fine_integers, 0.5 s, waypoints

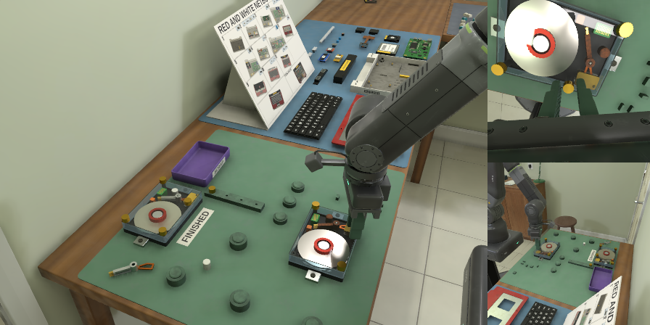R 384 -29 43, 0 0 -100, 37 -93 0, 21. Base. Camera 320 574 616, 35 -73 -59, -91 -42 -2
38424,-2930,4271,-30815,-5924,65,2112,0,0,0

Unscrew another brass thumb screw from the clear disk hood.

38372,-2928,4329,-30154,-8626,-50,12,-20,12,-1
